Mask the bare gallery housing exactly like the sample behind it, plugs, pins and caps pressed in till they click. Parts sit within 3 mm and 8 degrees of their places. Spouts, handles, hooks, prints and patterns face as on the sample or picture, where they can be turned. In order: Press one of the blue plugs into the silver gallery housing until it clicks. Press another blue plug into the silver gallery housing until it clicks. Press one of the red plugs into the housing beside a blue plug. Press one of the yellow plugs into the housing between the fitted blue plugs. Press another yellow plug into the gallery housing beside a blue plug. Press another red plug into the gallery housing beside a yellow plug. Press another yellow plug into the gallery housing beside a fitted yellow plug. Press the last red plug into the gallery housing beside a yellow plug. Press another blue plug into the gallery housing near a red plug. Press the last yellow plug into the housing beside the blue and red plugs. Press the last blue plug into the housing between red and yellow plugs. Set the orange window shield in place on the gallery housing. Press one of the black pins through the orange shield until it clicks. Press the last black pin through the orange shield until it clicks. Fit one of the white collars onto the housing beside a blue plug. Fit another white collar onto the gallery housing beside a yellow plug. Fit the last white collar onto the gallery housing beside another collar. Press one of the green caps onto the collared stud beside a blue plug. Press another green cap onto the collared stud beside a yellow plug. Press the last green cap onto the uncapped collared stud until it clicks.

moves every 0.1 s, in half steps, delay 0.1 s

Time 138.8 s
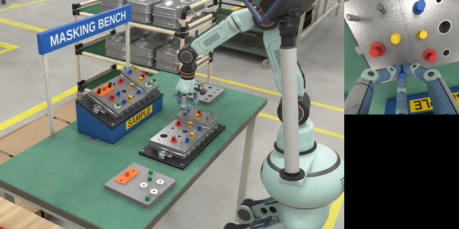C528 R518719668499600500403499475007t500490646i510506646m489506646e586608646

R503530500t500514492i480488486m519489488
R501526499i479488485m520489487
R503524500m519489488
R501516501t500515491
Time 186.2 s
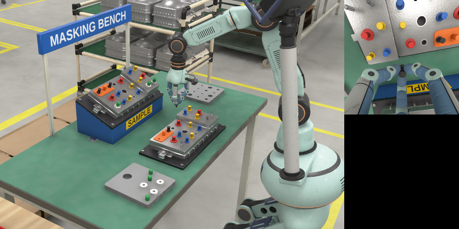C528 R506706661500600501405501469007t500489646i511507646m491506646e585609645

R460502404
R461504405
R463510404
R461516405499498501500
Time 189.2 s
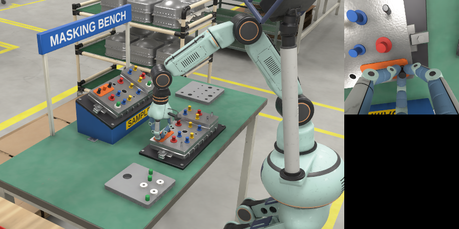C528 R490725623499600500405499468006t500490646i510506645m491505646e565619634

R500514500
R500508500
R500502500
R500496500
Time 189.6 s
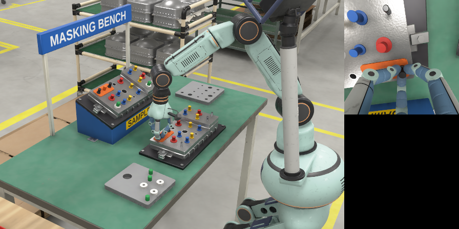C528 R490724623499600500405500468006t500490646i511507646m491505646e565619634

R500496500
R500496500
hold
Rm521488485
Rt500512494i485491491m516491490
R500498500t500504498i495497497m506497497
R500500500t500499500i501501500m499500500
Rt500497500i502502500m497502500
Rt500495500i504502500m496502500
R500490500t500493500i506503500m494503500
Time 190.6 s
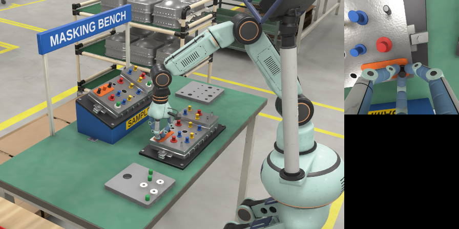C528 R490724623500600500405500468011t500488647i513508646m489506647e565618634

R500476500t500495500i504502500
R500466494i501500500m497502500
R501464484500496500500t500494500i504502500m495503500
R501468459500488500500t500493500i505503500m494504500
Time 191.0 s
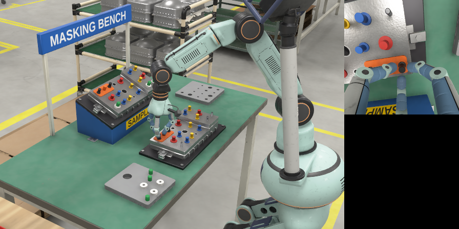C528 R490720623500600500405500468022t500481646i517510646m484509647e567617634

R503476435500482500500t500494500
R503484418500474500500
R505490412499468499500
R504494414499466499500
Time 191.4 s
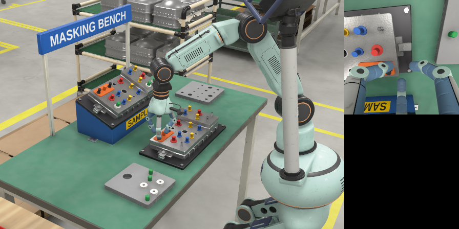C528 R491714607499600501412500453035t500474646i522513646m478513647e567617628

R504498419500466500500
R503502424500466500500
R503504424499466499500
R503506424499466499500
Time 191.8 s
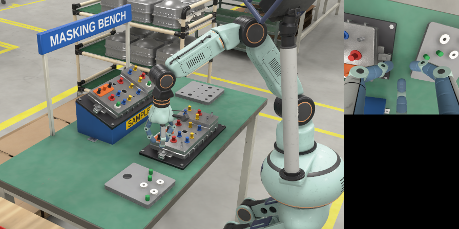C528 R492713589500600501427500432035t500474646i522513646m478513647e565619621

R503510424500466500500
R504518422499466501500
R504526422499468501500
R504540434500470500500
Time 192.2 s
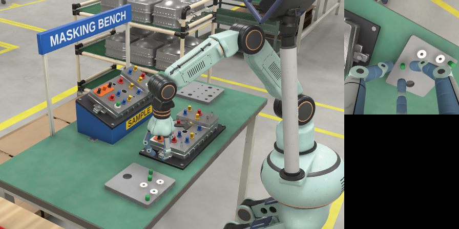C528 R492716574500600501445501417035t500474646i522513646m478513647e562622614

R501548450499476499500
R500544472497484500500
R499530490499492501500
R501514499
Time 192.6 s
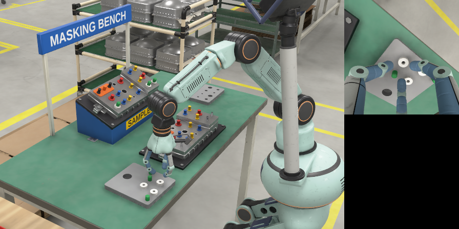C528 R492726563500600500461500408035t500474646i522513646m478513647e558628607

R500506500
hold
hold
R500506500
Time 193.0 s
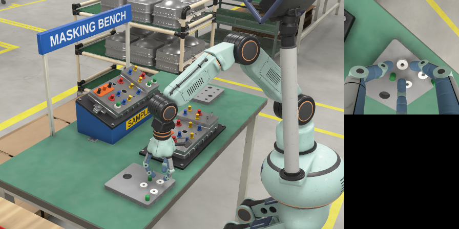C528 R492727563500600500462500408035t500474646i522513646m478513647e558628607

R500516500
R499526501
R499532501t500505500i497498500m504497500
R500528500
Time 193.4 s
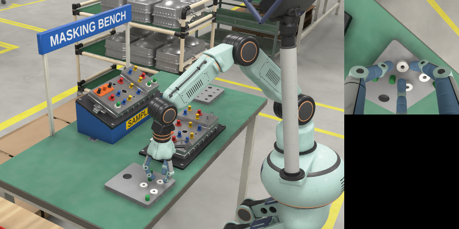C528 R492730563500600500462500408035t500474646i522513646m478513647e557629606

R501522499t500505500i497498500m504497500
Rt500505500i497498500m505498500
R500506500t500504500i497498500m504498500
Rt500505500i497498500m504498500
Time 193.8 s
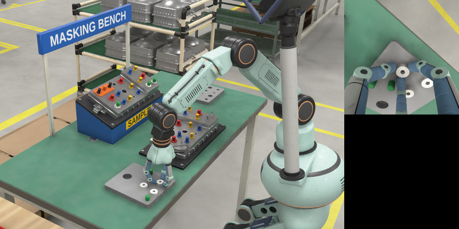C528 R492734563499600500462500408025t500480646i519511646m482510646e556631606

Rt500505500i501501500m500501500
Rt500502499i497498499m503498499
R501504499t500503498i494497497m506496497
R501494499t500502498i494496497
R500478500500498500500t500504499i494496498m506497498
